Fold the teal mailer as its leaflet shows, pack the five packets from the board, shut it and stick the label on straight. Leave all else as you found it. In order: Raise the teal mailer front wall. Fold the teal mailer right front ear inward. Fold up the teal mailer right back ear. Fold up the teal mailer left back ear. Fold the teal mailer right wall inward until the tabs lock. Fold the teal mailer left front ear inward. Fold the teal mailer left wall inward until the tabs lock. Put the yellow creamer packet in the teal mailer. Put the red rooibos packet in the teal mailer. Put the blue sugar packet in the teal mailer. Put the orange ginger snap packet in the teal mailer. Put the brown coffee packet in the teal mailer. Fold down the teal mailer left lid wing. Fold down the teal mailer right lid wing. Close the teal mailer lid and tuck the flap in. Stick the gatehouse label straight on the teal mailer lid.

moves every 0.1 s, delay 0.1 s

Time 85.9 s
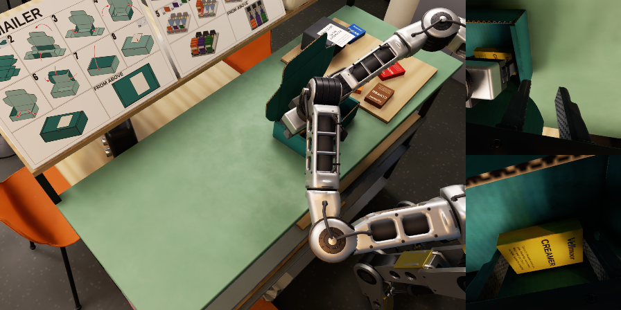C554 R550729440472593525433500426083e627655455 L539697408486594531417506444030e549681328

R500500500500500500514
R500500500500500500507
hold
hold
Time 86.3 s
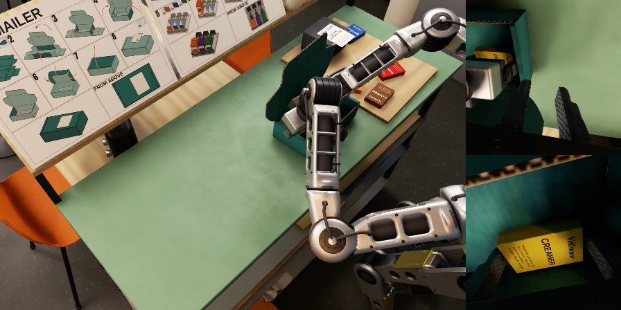C554 R550729440472593525433500426090e627655455 L539697408486594531417506444030e549681328

R500497500
R500486500
R500472500
R501459501
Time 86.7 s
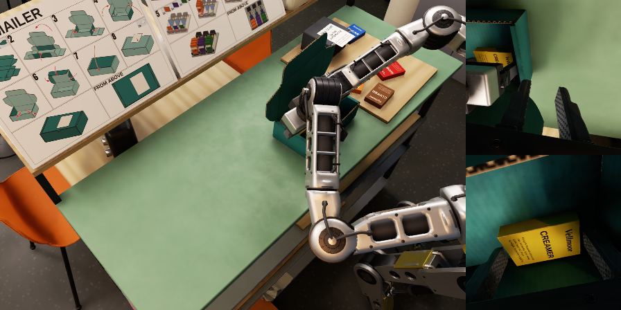C554 R550725440472593525433500426090e627654455 L539697408486594531417506444030e549681328

R505455503500501500500e509472506
R519467512500503500500e516473516
R533483522500506500500e524481528
R541495527500508500500e529486532
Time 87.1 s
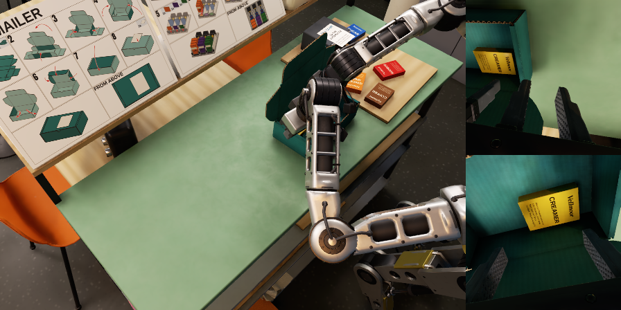C554 R556709443473593526430500428090e632643460 L539697407486594531417506444030e549681328

R543500528500509500500e531488530
R544502528500509499500e532491528
R544503528500509499500e534494527
R544503528500508500500e536494525
